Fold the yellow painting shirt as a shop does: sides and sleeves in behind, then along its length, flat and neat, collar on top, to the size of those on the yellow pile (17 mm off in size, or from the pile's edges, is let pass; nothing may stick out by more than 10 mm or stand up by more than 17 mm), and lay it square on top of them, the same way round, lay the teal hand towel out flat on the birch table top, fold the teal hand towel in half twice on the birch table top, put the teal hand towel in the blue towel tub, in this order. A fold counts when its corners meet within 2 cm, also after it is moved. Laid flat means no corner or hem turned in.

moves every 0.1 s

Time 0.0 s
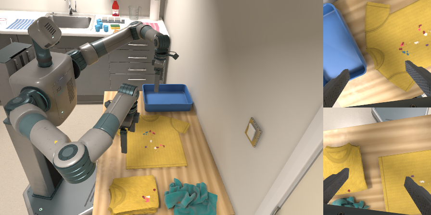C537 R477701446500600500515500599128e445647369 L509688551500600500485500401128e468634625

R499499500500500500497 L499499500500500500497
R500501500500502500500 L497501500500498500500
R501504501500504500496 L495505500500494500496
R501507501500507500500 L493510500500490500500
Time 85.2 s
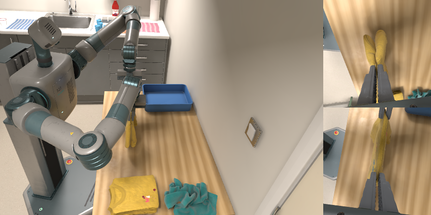C537 R476698482496595530599500513006e455647381 L470698520504595470599500513005e459612622

hold
hold
hold
hold
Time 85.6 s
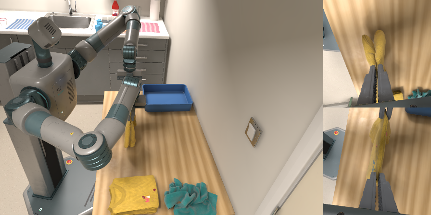C537 R476698482496595530599500513006e455647382 L470699520504595470599500513005e459612622

R499499498 L498499499
L498499498
R498500498
L499499499
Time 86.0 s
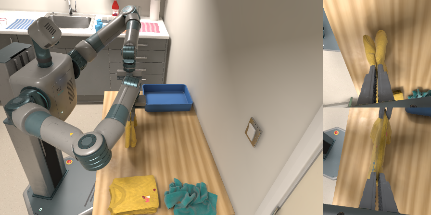C537 R476698482496595530599500513006e455647381 L470699519504595470599500513005e459611621

hold
hold
hold
hold
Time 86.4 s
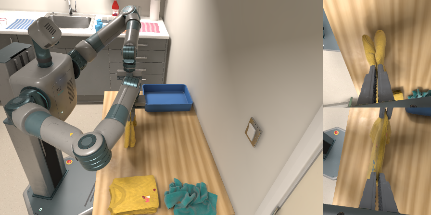C537 R476699482496595530599500513006e455647381 L470699520504595470599500513005e459612621

hold
hold
R504505501 L503505502
R508511503 L508511503
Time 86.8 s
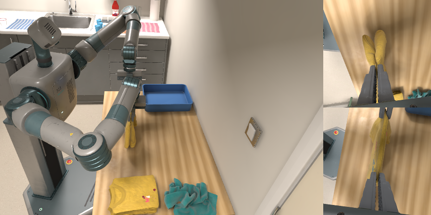C537 R476699482496595530599500513006e455648381 L471699520504595470599500513005e459612621

R512516505 L512516505
R514518505 L515518505
R516518504 L516519505
R517519504 L517519504
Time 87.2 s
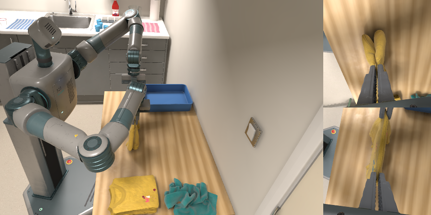C537 R482706484495595530599501513006e457652383 L476706521503595470599501513005e462617622

R520520504 L519520504e509513499
R522522504 L522521504e510513498
R525523504 L525523504e511515498
R528523504 L528524504e512517497
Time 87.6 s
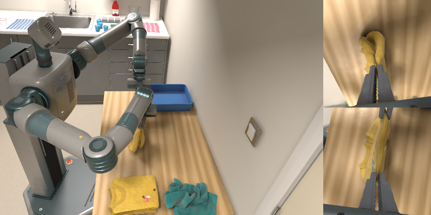C537 R490714485495595530599501513006e460657386 L485714523503595470599501513005e465621622

R529524504 L529524505e512518497
R530524504 L530524505e511517498
R529524504 L528523505
R527523504 L527523504
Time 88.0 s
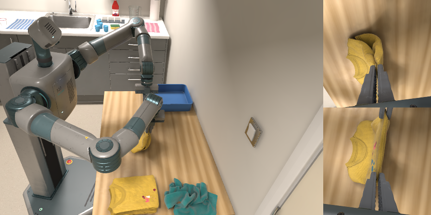C537 R501723487495595530599501513006e463662391 L495723524503595470599501513005e469627621

R525522503 L525522504
R523522503 L524522504
R522521503 L522521503
R521521503 L521520503
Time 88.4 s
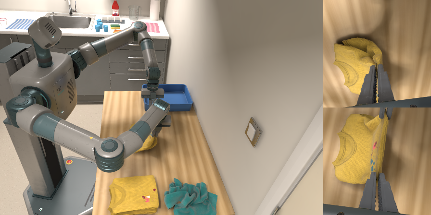C537 R509731488495595530599501513006e465667396 L504731525503595470599501513005e472633619

R520520502 L520519503
R520519502 L520518503
R519518502 L519518503e509512492
R519518503 L519518503
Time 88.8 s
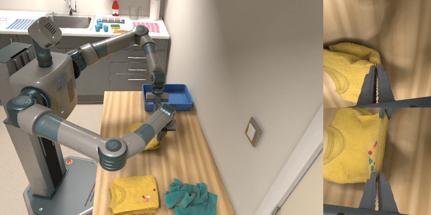C537 R516738489495595530599501513006e467671400 L511738526503595470599501513005e475638617

R519517503 L519517503
R519517502 L519517502
R518516502 L518516502
R518515502 L518515502
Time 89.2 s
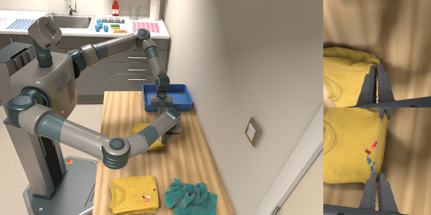C537 R523744489495595530599501513006e469675405 L518744527503595470599501513005e477642615

R517515503 L518514503
R516514502 L517513503
R511509501 L511509502
hold
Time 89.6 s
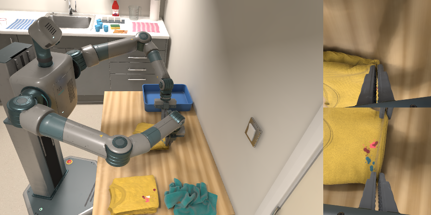C537 R529748490495595530599501513006e470678410 L523748528503595470599501513005e479647613

R501500499
L499499499
R499499499500500499500
hold
hold
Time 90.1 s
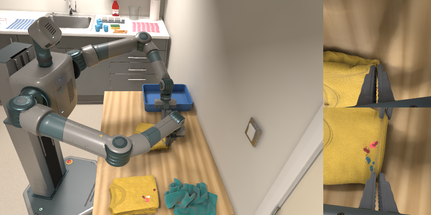C537 R529748490496595530599500513006e470678411 L524748528504595470599500513005e479647613

hold
hold
R500499499500500500506 L500499500500500499510
R502499500500500500519 L502499500500500499520
R503498500 L503498500
